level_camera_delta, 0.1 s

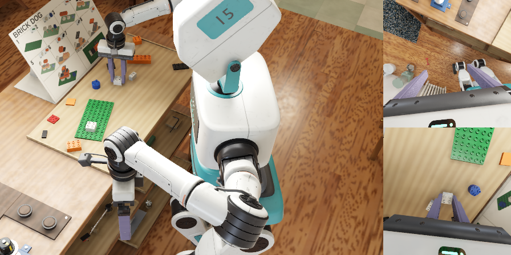R -197 1309 1435, 0 100 0, -99 0 10, 31. L -94 1069 685, 0 100 0, -8 0 100, 128. Base. Camera 1338, 5 74 67, 100 -7 0

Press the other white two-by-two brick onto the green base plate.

R500500500500500500469
